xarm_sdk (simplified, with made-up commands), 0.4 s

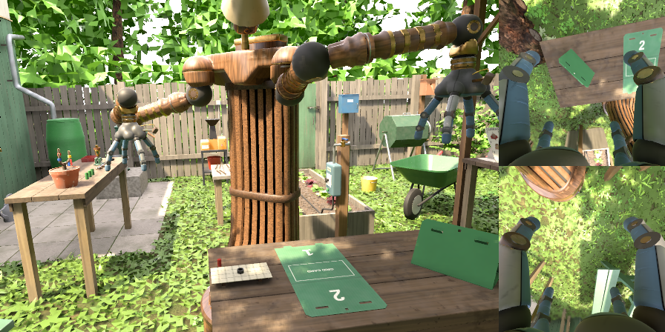R 441 -334 272, 1 0 -100, 95 -33 1, 195, tips 0 -110 179, 109 0 179, 0 109 179, -109 0 179. L 287 857 422, 5 4 -100, 96 -27 4, 195, tips 0 110 179, 110 0 179, 0 -110 179, -110 0 179. Base. Camera 1403 843 552, -83 -51 -21, -52 86 -3
right.set_servo_cartesian([440.9, -334.3, 272.3, 179.6, -0.4, 71.0])
right.set_gripper_position(850)
right.move_thumb(0.0, -109.6, 178.9)
right.move_index(109.4, 0.0, 179.0)
right.move_middle(0.0, 109.4, 179.0)
right.move_ring(-109.4, 0.0, 179.0)
left.set_servo_cartesian([286.7, 857.2, 422.3, 177.9, -3.1, 74.6])
left.set_gripper_position(850)
left.move_thumb(0.0, 109.7, 178.9)
left.move_index(109.8, 0.0, 178.8)
left.move_middle(0.0, -109.8, 178.8)
left.move_ring(-109.8, 0.0, 178.8)
base.move(0.0, 0.0, 0.0)

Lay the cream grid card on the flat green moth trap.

right.set_servo_cartesian([443.9, -335.8, 270.9, 179.1, -0.5, 70.5])
right.move_thumb(0.0, -108.6, 178.9)
left.set_servo_cartesian([296.7, 851.8, 417.5, 177.9, -3.1, 74.2])
left.move_thumb(0.0, 107.7, 178.9)
left.move_index(108.8, 0.0, 178.8)
left.move_middle(0.0, -108.8, 178.8)
left.move_ring(-108.8, 0.0, 178.8)
base.move(0.0, 0.3, 0.0)
